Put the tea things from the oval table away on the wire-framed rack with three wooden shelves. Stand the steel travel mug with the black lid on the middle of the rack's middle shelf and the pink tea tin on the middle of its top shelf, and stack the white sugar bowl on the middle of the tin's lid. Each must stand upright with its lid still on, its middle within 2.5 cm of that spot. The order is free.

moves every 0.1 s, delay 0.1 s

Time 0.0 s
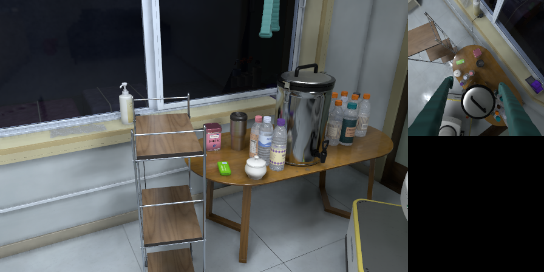C524 R570549617500600500532500595190e673440539

hold
R496506501500499500500
R489516503500498500500
R481530505500496500500
R475540506500493500460
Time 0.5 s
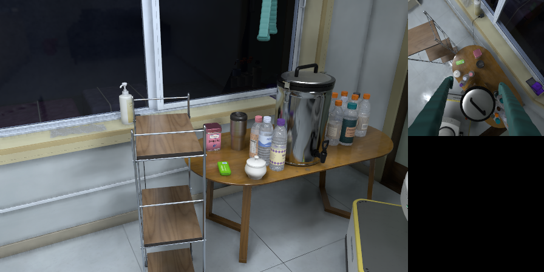C524 R565557619500600500527500596189e669441542

R471546507500491500460
R470548508500491501460
R471548508500491501460
R470547508501491501460
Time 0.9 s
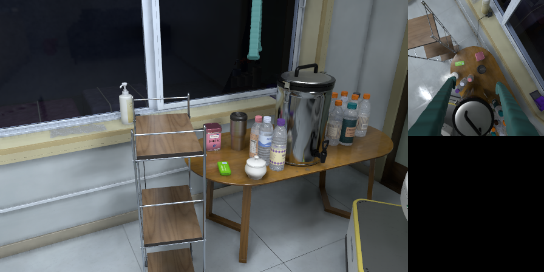C524 R552578622502600499514501599155e656448549

R469548508501492502466
R470548508501492502500
R470547509500491502500
R470547508500491502500
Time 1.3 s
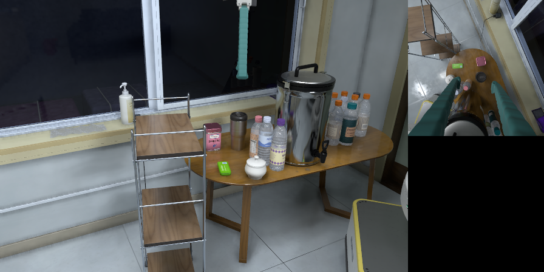C524 R541595625501600499503501600125e642456556

R470548508501491502500
R470548508501491502500
R471549508501491501500
R472549507501491501500
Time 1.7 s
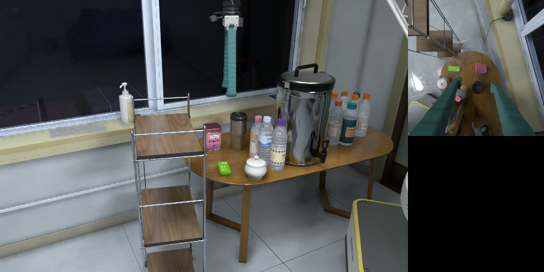C524 R528616628502600499490501599126e628466563

R472549507501491502500
R473547508501492502500
R476544507500494502500
R480539505500496502500
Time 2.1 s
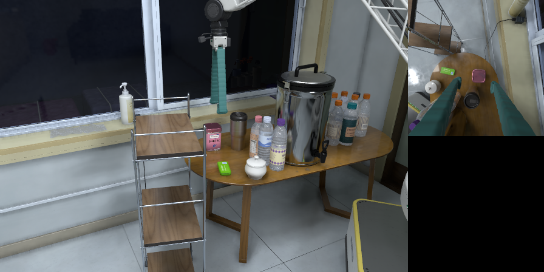C524 R517636631502600499478501598126e615478570

R486530504501497502500
R492523502
R497514501
hold
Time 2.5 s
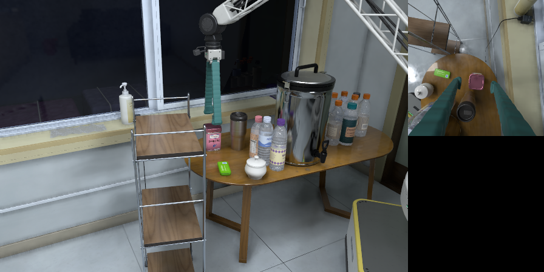C524 R513647632501600500476500597126e610483572

hold
hold
R500500500
R500502500
